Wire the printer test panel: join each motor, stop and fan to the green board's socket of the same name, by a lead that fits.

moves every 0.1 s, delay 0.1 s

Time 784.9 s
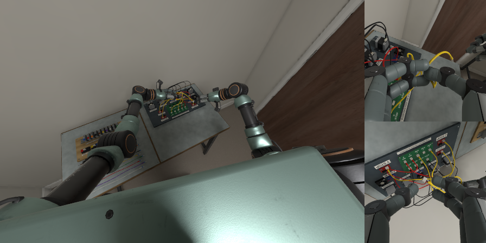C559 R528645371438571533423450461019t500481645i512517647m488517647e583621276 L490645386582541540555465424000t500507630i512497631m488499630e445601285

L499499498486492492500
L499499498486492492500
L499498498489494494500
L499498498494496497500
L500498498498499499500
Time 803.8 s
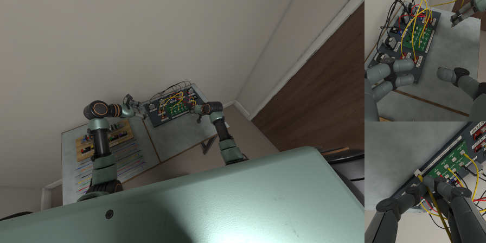C559 R520674372466581548410457507000t500494647i512504649m488502647e558628266 L449636349555567551568500427029t500524629i512477630m488477630e433626246

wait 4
R500499500
hold
hold
hold
B501504500
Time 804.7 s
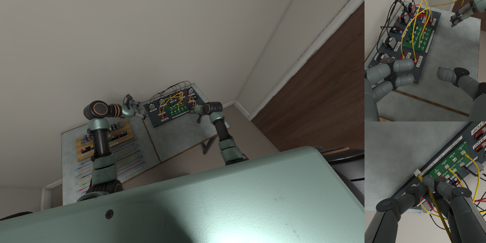C559 R521674372466581548410457507000t500494647i512504649m488502647e558628266 L449636349555567551568500427029t500524629i512477630m488477630e433626246

B504516500
B507532499
B510543499
B511545499
B509538500
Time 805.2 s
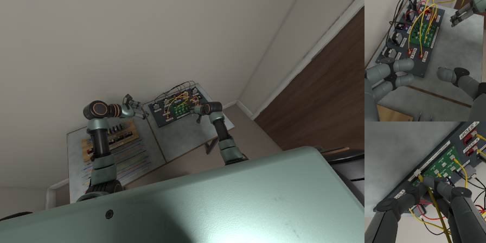C559 R519675372465581548410457507000t500494647i512504649m488502647e559628267 L448636349554567551568500427029t500524629i512477630m488477630e433626246

B505522500
hold
hold
hold
hold
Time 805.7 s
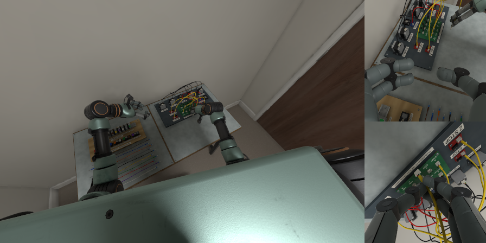C559 R521674372465581548410457507000t500494647i512504649m488502647e558628266 L450636349555567551568500427029t500524629i512477630m488477630e433626246

hold
hold
hold
hold
hold
